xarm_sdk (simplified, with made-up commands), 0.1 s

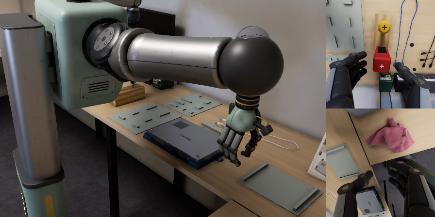R 356 -377 1032, 0 -1 -100, -100 0 0, 36, tips 0 -28 145, 23 26 146, 0 26 147, -23 26 147. L 508 626 1007, 0 0 -100, -17 99 0, 66, tips 0 43 145, 23 -41 147, 0 -41 147, -23 -41 146. Base. Camera -230 -948 1532, 46 78 -42, 87 -50 2
right.set_servo_cartesian([356.0, -377.1, 1032.4, 179.9, -0.4, -90.3])
right.set_gripper_position(240)
right.move_thumb(0.0, -27.5, 144.9)
right.move_index(23.0, 26.0, 146.5)
right.move_middle(0.0, 25.7, 146.9)
right.move_ring(-23.0, 26.0, 146.9)
left.set_servo_cartesian([507.7, 626.5, 1007.1, -179.9, 0.1, -170.1])
left.set_gripper_position(446)
left.move_thumb(0.0, 43.4, 145.2)
left.move_index(23.0, -40.7, 146.7)
left.move_middle(0.0, -40.5, 146.6)
left.move_ring(-23.0, -40.9, 146.4)
base.move(0.0, 0.0, 0.0)

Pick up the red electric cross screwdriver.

right.set_servo_cartesian([355.9, -377.0, 1032.5, 179.8, -0.3, -90.2])
right.set_gripper_position(236)
right.move_thumb(0.0, -27.7, 144.7)
right.move_index(23.0, 25.7, 146.4)
right.move_middle(0.0, 25.4, 146.9)
right.move_ring(-23.0, 25.9, 146.9)
left.set_servo_cartesian([508.5, 626.5, 979.3, -179.8, 0.3, -170.1])
left.set_gripper_position(448)
left.move_index(23.0, -41.4, 146.7)
left.move_middle(0.0, -41.5, 146.6)
left.move_ring(-23.0, -40.4, 146.4)
